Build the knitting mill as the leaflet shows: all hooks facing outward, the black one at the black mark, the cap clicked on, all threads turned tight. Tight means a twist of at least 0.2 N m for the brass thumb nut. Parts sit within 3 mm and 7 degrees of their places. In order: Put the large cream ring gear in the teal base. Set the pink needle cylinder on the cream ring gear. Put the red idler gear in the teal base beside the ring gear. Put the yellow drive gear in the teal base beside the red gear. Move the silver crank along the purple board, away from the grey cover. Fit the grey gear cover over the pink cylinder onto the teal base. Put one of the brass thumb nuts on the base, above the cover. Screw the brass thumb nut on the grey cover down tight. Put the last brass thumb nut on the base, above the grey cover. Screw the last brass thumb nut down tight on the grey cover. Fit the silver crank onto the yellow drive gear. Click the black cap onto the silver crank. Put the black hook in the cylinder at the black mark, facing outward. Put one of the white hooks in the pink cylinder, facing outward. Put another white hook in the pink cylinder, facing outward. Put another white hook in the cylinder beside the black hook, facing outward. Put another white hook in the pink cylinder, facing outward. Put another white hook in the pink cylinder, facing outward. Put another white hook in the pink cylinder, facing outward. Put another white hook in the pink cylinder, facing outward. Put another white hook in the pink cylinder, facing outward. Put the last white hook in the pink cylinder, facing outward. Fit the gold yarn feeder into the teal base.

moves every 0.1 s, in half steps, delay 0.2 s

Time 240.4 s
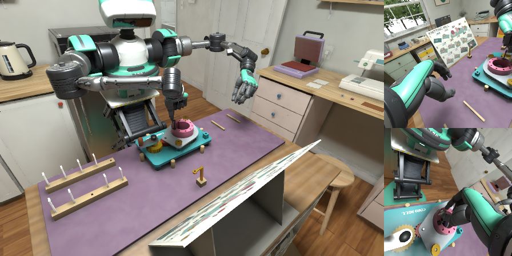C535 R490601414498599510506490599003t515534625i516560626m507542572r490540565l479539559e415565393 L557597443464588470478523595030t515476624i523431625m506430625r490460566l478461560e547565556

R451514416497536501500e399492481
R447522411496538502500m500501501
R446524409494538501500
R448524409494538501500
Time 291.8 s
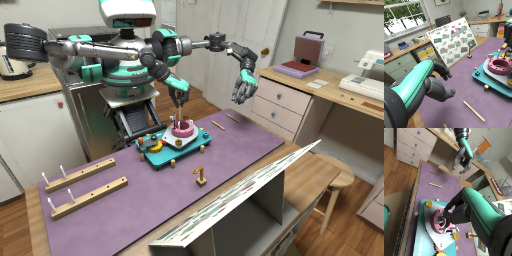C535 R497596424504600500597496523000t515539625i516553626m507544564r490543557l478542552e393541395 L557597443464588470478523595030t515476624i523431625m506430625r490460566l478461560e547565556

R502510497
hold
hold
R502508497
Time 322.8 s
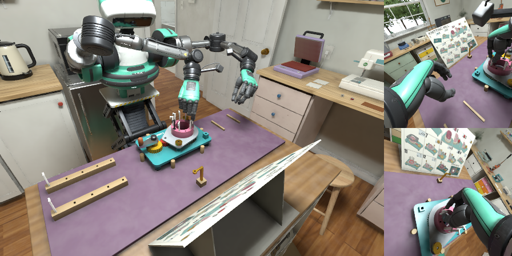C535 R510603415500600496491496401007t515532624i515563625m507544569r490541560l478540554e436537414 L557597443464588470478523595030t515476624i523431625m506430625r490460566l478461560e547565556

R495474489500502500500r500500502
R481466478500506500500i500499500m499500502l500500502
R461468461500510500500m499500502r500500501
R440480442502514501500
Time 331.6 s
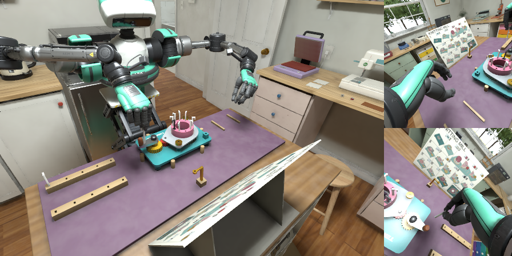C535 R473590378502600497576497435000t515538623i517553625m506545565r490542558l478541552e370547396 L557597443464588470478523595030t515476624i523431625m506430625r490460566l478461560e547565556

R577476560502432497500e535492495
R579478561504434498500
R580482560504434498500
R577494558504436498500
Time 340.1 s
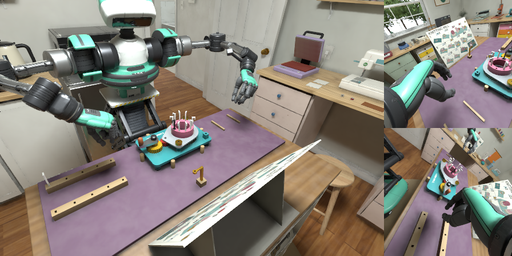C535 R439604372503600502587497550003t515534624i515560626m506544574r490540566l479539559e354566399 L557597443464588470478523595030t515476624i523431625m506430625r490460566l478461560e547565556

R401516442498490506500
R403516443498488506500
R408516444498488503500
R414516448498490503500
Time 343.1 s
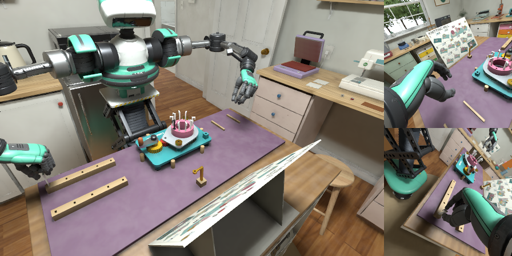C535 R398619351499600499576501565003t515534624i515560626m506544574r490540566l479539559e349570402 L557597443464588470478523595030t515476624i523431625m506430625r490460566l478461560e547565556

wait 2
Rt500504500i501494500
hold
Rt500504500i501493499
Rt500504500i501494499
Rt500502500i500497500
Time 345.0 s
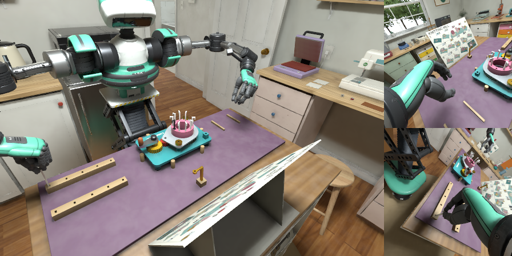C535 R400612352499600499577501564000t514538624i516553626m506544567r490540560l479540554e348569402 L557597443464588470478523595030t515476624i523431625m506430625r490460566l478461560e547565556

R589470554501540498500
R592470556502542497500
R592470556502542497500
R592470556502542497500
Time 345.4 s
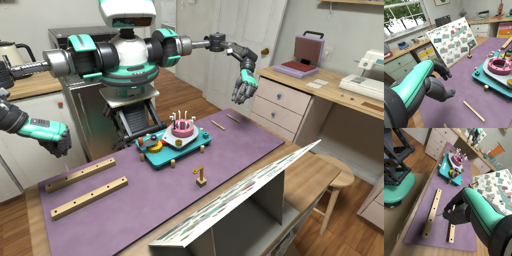C535 R414604361499600500590501544000t514538624i516553626m506545564r490541558l479541552e344568405 L557597443464588470478523595030t515476624i523431625m506430625r490460566l478461560e547565556

R594470554501542496500
R595470556501542496500
R594470557501540498500
R594472557501540498500e511484491
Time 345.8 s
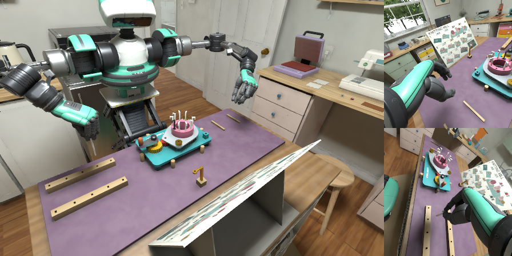C535 R433598373500600501599500517000t514538624i516553626m506545564r490542557l479541552e344568406 L557597443464588470478523595030t515476624i523431625m506430625r490460566l478461560e547565556

R592472556502542497500e520478485
R592470556501542496500e531470480
R592474556501542498500
R594474557501542498500
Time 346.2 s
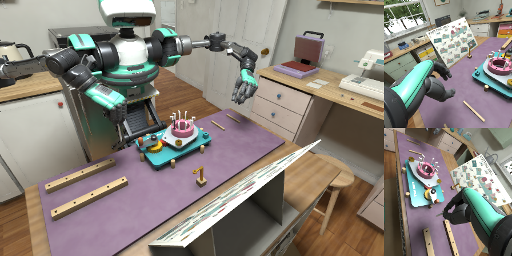C535 R452592385501600501599499488000t514538624i516553626m506545564r490542557l479541552e350565401 L557596443464588470478523595030t515476624i523431625m506430625r490460566l478461560e547564556

R596476558501542498500
R596478558499542497500t502508498r500501500
R596478558499542497500e603446484
R594480557499542497500e612436496
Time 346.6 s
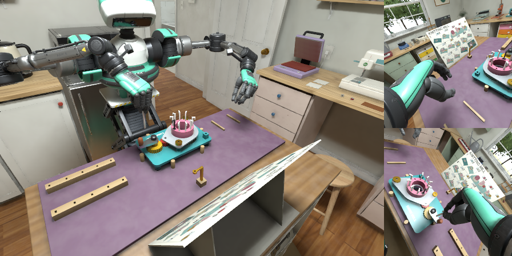C535 R470586396502600500592498460000t514538624i516553626m506545564r490542557l479541552e367559394 L557597443464588470478523595030t515476624i523431625m506430625r490460566l478461560e547565556

R594486557499542497500
R592508556501542498500
R588534555501540498500
R579544547499534497500
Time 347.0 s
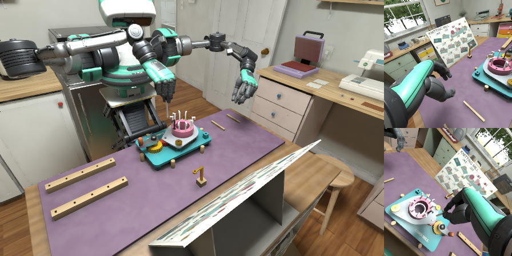C535 R489582408504600498576496435000t515538625i516553626m506545564r490542558l479541552e391549392 L557596443464588470478523595030t515476624i523431625m506430625r490460566l478461560e547565556

R564544537499528497500e586484530
R545540526500520500500e558484525
R528536516500512500500
R514528507500506500500
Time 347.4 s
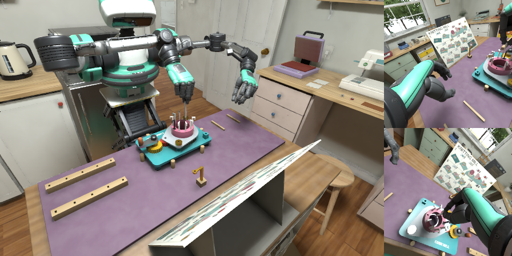C535 R504588418504600497558495419000t515538625i516553626m506545564r490542558l479541552e414546396 L557597443464588470478523595030t515476624i523431625m506430625r490460566l478461560e547565556

R506522502
R502514497
R502508497
hold
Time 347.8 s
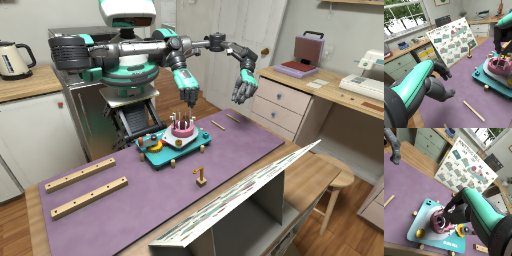C535 R508594420504600497553495415000t515538625i516553626m506545564r490542558l479541552e420547398 L557597443464588470478523595030t515476624i523431625m506430625r490460566l478461560e547565556

hold
hold
hold
R503504499
hold
hold
R503502499
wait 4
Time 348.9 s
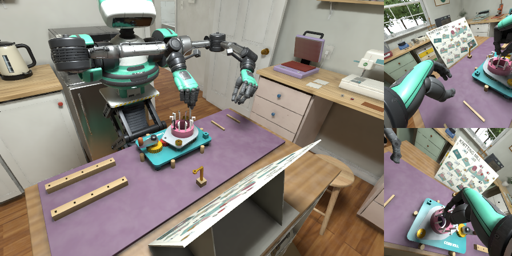C535 R508595421504600497553495416000t515538625i516553626m506545564r490542558l479541552e420548398 L557597443464588470478523595030t515476624i523431625m506430625r490460566l478461560e547565556

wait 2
R506504499502502501500t502508497i501493498
R507504497502502504500
R507506497501504506500
R507506497501504506500
hold
R504506498
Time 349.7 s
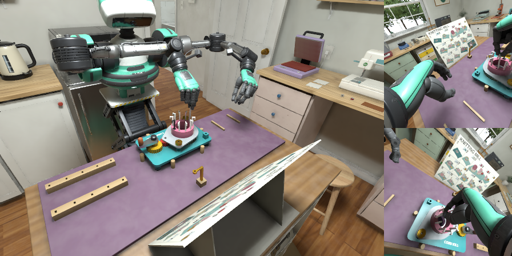C535 R508595421502600497552497415000t515539624i516554626m506545564r490542558l479541552e421548399 L557597443464588470478523595030t515476624i523431625m506430625r490460566l478461560e547565556

hold
R502508497
R504510498
R504514498
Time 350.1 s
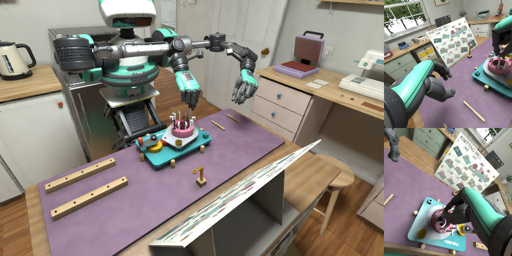C535 R508596421501600498551498414000t515539624i516554626m506545564r490542558l479541552e422548399 L557597443464588470478523595030t515476624i523431625m506430625r490460566l478461560e547565556

R503512499
hold
hold
hold
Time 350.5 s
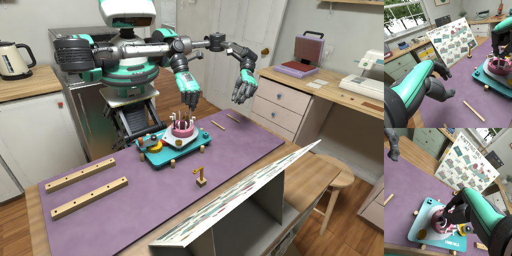C535 R509597421501600497551497414000t515540624i516554626m506545564r490542558l479541552e422548399 L557597443464588470478523595030t515476624i523431625m506430625r490460566l478461560e547565556

R502506497
R501502498
R501498498
R503494499
R504496498
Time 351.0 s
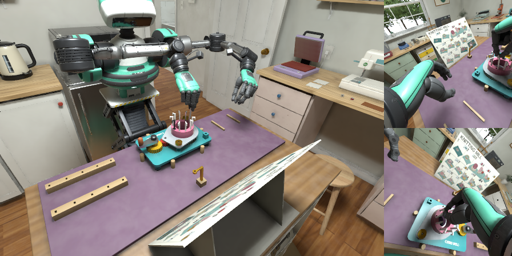C535 R508596421501600498551498414000t515540624i516554626m506545564r490542558l479541552e422548399 L557597443464588470478523595030t515476624i523431625m506430625r490460566l478461560e547565556

hold
hold
hold
hold
hold
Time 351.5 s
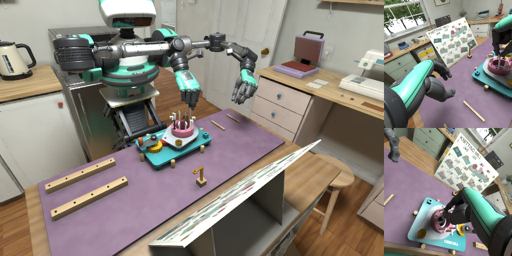C535 R508595421501600498551498414000t515540624i516554626m506545564r490542558l479541552e422548399 L557597443464588470478523595030t515476624i523431625m506430625r490460566l478461560e547565556

R503502499499498497500
R501502498496496495500
R500502500495494494500
R500504500495494494500
R502504501495494494500
R502504501493494495500t500506498i501491497
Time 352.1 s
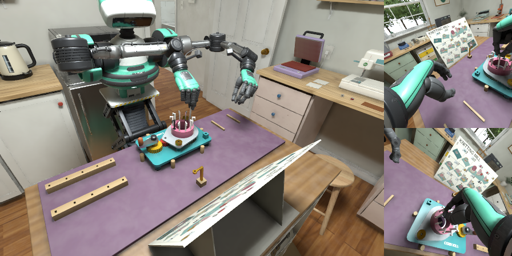C535 R508595421503600495553494416000t515540624i516554626m506545564r490542558l479541552e421548399 L557597443464588470478523595030t515476624i523431625m506430625r490460566l478461560e547565556

R501502498493496495500
R501504498495496494500
hold
R503506499
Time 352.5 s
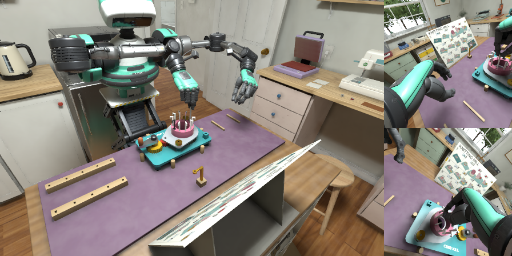C535 R508595421507599491556488418000t515539624i516554626m506545564r490542558l479541552e420548398 L557597443464588470478523595030t515476624i523431625m506430625r490460566l478461560e547565556

R503506499
R503508499
R503512499
R502514497
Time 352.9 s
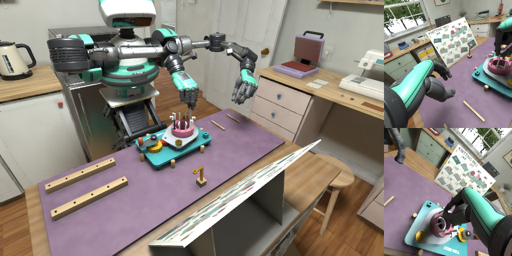C535 R508596421510599490557486419000t515539624i516553626m506545564r490542558l479541552e419548398 L557597443464588470478523595030t515476624i523431625m506430625r490460566l478461560e547565556

hold
R502506497500500500500
R503504499
hold
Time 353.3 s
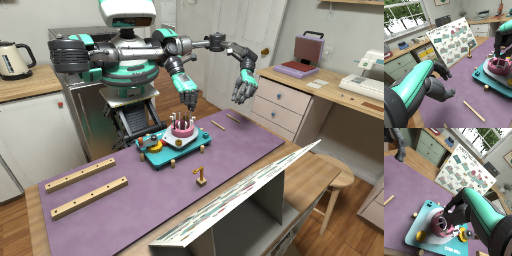C535 R508597421510599490557486419000t515539624i516553626m506545564r490542558l479541552e419549397 L557597443464588470478523595030t515476624i523431625m506430625r490460566l478461560e547565556

hold
R503510499
R503518499e498486503
R501528498
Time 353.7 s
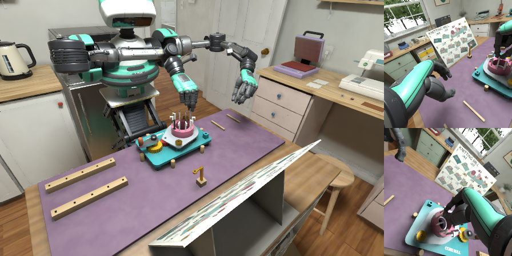C535 R508598421510599489557486419000t515539624i516553626m506545564r490542558l479541552e419549397 L557597443464588470478523595030t515476624i523431625m506430625r490460566l478461560e547565556

R502528497
R502528497
R504518498
hold
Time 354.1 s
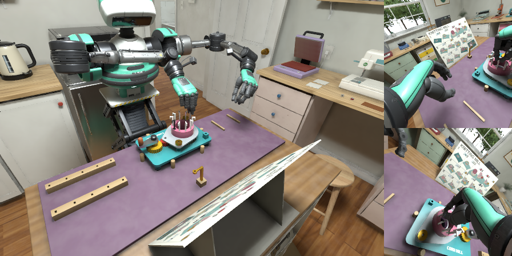C535 R508602421509599489557486419000t515539624i516553626m506545564r490542558l479541552e419550397 L557597443464588470478523595030t515476624i523431625m506430625r490460566l478461560e547564556

R503506499
hold
hold
hold
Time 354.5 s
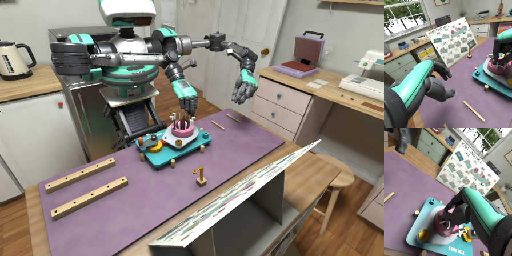C535 R508604421510599489557486419000t515539624i516553626m506545564r490542558l479541552e420551397 L557597443464588470478523595030t515476624i523431625m506430625r490460566l478461560e547565556

Lt500501500i500498501
Lt500509501i499489502m500508496
Lt500521502i496476502m499522478
Lt500531500i496470499m499523463
Lt500528497i494475496m500517458
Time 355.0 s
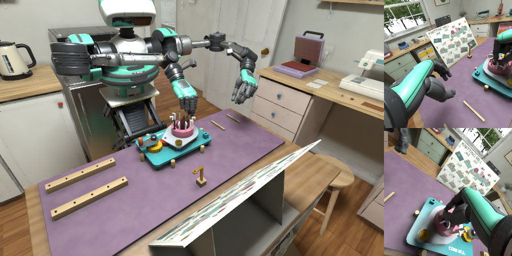C535 R508604421510599489557486419000t515539624i516553626m506545564r490542558l479541552e420551397 L557597443464588470478523595036t515480625i523424627m506435623r490460566l478461560e547565556

Li495487496m501505471
Lt500507498m501502486
Lm501500495
hold
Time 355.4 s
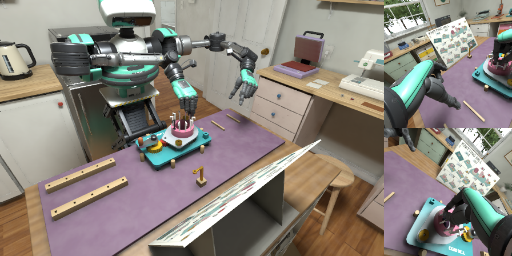C535 R508604421510599489557486419000t515539624i516553626m506545564r490542558l479541552e420551397 L557597443464588470478523595069t515511623i516398625m506456577r490460566l478461560e547565556

Lm500500499
Rt501504499i501495498 Lt500495501i499504500
Rt500501500i500499500 Lt500490501i499510500
Rt500499500i500501500 Lt500488501i500510500
Rt500498500i500502500 Lt500486500
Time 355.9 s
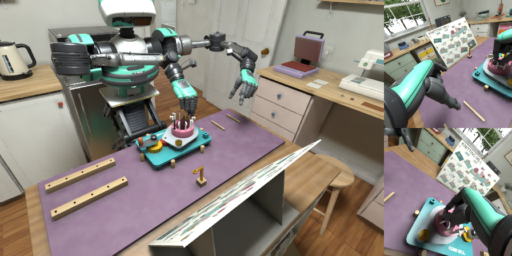C535 R508604421510599489557486419000t515539624i516554626m506545564r490542558l479541552e420551397 L557597443464588470478523595065t515510624i515402626m506457574r490460566l478461560e547565556

Rt500497500 Lt500487500i500507499
Rt500497500i499504500 Lt500487500i500511500
Rt500496500i499507500 Lt500487500i500512500
Ri499509499 Lt500488500i500512500
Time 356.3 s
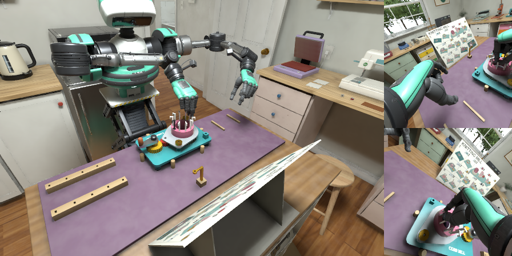C535 R508604421510599489557486419000t514536624i517553626m506545564r490542558l479541552e420551397 L557597443464588470478523595043t515493624i515413625m506457574r490460566l478461560e547565556

Rt500499500m500500501r500500501l500500501 Lt500490500i500512500
Rt501501500i500504499m500501503r500498503l500499504 Lt500491500i500512500
Ri500501500m500499507r500497504l500499503 Lt500492500i500511500
Rm500500505r500497504l500499503 Lt500491500i500506500
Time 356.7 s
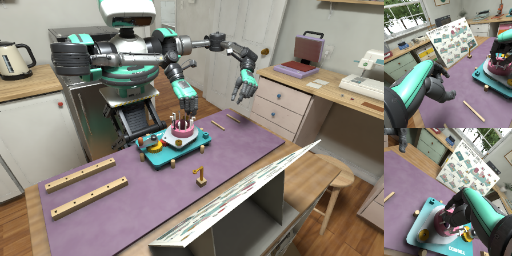C535 R508604421510599489557486419005t514533624i516561625m506545565r490542558l479541553e420551397 L557597443464588470478523595022t515480624i515428626m506457574r490460566l478461560e547565556

Ri500499500m500500504r500499503l500500503 Lt500499500i500504499
Rm500500502 Lt501490497i502513496m500500498r500500498l501499498
Rm500500502r500500502 Lt500498500i500501500m500499500r501500500l501500500
Rm500500502r500500502l500500501 Lt501493499i501506499m500500499r500500499l500500499
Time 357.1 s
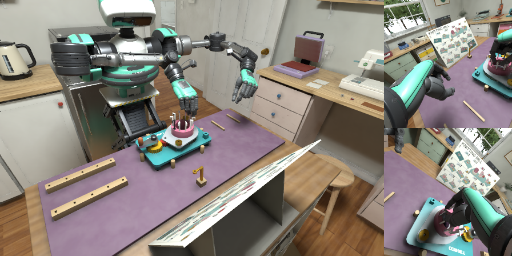C535 R508604421510599489557486419004t515534624i516561625m506545570r490539563l478540557e420551397 L557597443464588470478523595011t515472624i515437625m506457574r490460566l478461560e547565556

Rm500500502 Lt501487496i502510496m500500497r500499498l500499498
Rr500501501 Lt499501500i499498500m500500501r500500501l500500501
R501498498r500501501l501499501 Lt499505502i498492502
R501488498m500499501 Lm500500502r500500502l500500502
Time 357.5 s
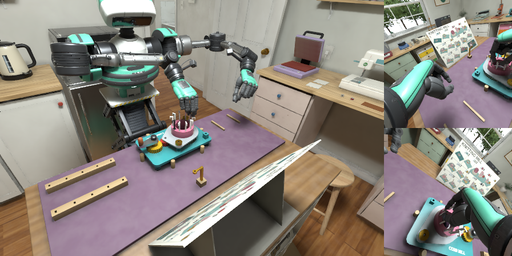C535 R508604421510599489557486419003t515534624i516560625m506544573r490539565l478540558e420551397 L557597443464588470478523595000t516462622i517448622m506456572r490460564l479461558e547565556

R497478493500498500500 Lm500500501
R488470482501496498500 Lt500501500
R470472465503492495500 L500504493
R451478444506488492500e396494472 L497506483503498499500
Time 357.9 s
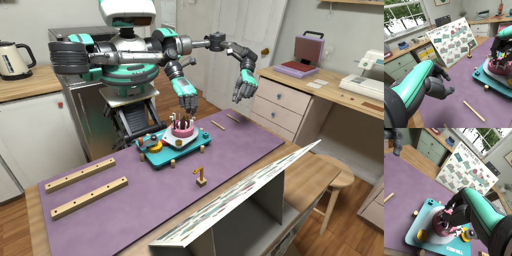C535 R507601420510599489557486419003t515534624i516560625m506543574r490540566l479539559e419550397 L557597443464588470478523595008t515470625i515437625m506456574r490460566l478461560e547565556

R437488430507484490500e367502472 L488506468505494496500
R429494420508482488500 L481508453506492495500
R426496418508482488500 L474508436507490490500
R426500418508482488500 L467512421510486490500
